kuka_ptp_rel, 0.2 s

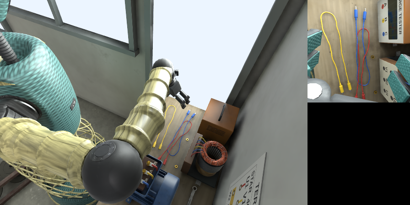R joints 117 26 70 114 88 64 44, 695 64 1010, 35 14 -93, 68 -72 15, 112. Torso joints 593. Camera 582 -552 1709, 0 64 -76, 100 2 2

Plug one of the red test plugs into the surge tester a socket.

PTP_REL {A1 0.46, A2 2.48, A3 -2.93, A4 4.22, A5 -3.25, A6 0.37, A7 -0.03}
